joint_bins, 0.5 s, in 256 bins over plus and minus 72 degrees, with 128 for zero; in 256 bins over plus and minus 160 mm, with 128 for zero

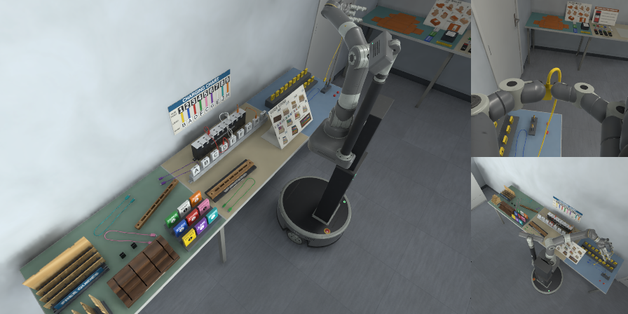R joints 65 -8 23 95 135 -61 -5, 358 -499 741, -1 -95 -32, -100 -1 5, 5, tips 0 -17 158, 30 108 171, 0 12 161, -30 106 172. Torso joints 798. Base. Camera -186 1324 1442, 40 -51 -76, -79 -61 0

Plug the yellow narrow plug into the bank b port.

128 128 128 128 128 128 128 0 128 128 128 128 128 128 128 128 128 128 128 128 128 128 128 128
